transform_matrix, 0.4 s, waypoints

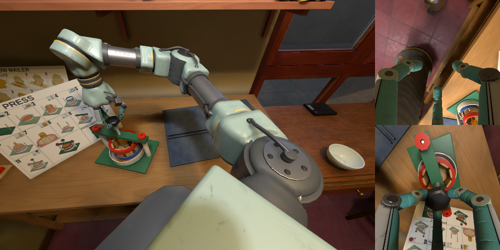R 537 -159 224, 1 0 -100, 31 95 0, 40, tips 0 -28 146, 24 14 146, -24 14 146. L 473 296 218, 0 0 -100, 98 18 0, 60, tips 0 38 147, 33 -19 147, -33 -19 146. Base. Head -49 46. Camera 81 -60 586, 45 -53 -72, -76 -65 0
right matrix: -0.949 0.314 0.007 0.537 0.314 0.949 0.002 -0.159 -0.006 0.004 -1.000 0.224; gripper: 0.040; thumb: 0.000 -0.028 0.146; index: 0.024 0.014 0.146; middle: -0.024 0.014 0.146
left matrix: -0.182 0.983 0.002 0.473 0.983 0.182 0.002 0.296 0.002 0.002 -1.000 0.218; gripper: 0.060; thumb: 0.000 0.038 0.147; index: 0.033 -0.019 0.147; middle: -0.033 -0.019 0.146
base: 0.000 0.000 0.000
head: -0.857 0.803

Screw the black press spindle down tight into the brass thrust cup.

right matrix: -0.274 0.962 0.000 0.536 0.962 0.274 -0.001 -0.159 -0.001 0.000 -1.000 0.225; gripper: 0.025; thumb: 0.000 -0.017 0.142; index: 0.012 0.005 0.140; middle: -0.010 0.007 0.140
left matrix: -0.182 0.983 0.002 0.473 0.983 0.182 0.003 0.296 0.003 0.003 -1.000 0.218; gripper: 0.061; thumb: 0.000 0.039 0.147
head: -0.843 0.803
